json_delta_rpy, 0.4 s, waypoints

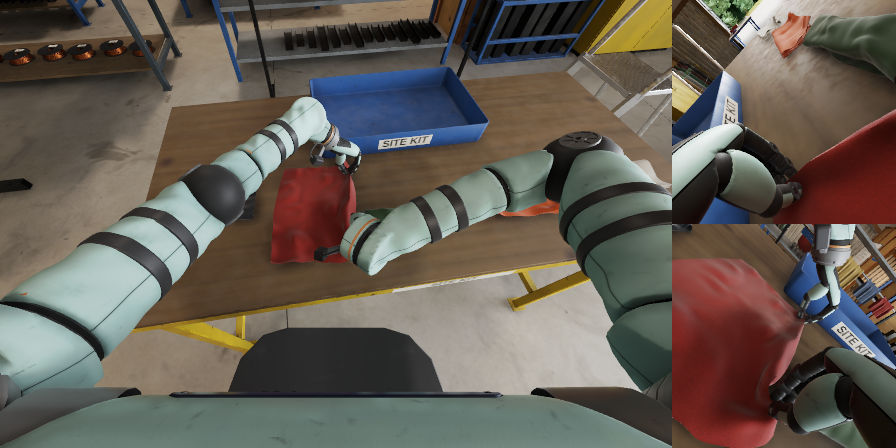R 371 -43 35, 0 2 -100, 100 -8 0, 0, tips 13 39 103, 17 50 105, 4 51 104. L 595 -32 20, -2 0 -100, -28 96 0, 0, tips 13 -33 103, 18 -45 105, 4 -47 104. Base. Head 0 55. Camera 100 0 557, 52 0 -86, 0 -100 0

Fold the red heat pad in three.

{"right": {"position": {"x": -0.1, "y": 0.0, "z": 0.0}, "rotation": {"roll": -0.1, "pitch": 0.0, "yaw": 0.0}, "grip": 0.43, "thumb": {"thumb_x": 0.3, "thumb_y": -24.4, "thumb_z": 2.0}, "index": {"index_x": 0.2, "index_y": 12.3, "index_z": 0.9}, "middle": {"middle_x": 0.0, "middle_y": 12.2, "middle_z": 1.0}}, "left": {"position": {"x": 0.0, "y": -0.1, "z": 0.0}, "grip": 0.43, "thumb": {"thumb_x": -0.1, "thumb_y": 18.9, "thumb_z": 1.8}, "index": {"index_x": 0.0, "index_y": -17.3, "index_z": 0.9}, "middle": {"middle_x": 0.0, "middle_y": -17.1, "middle_z": 1.2}}, "base": {"forward": -0.1, "left": 0.0, "turn_left": 0.0}}
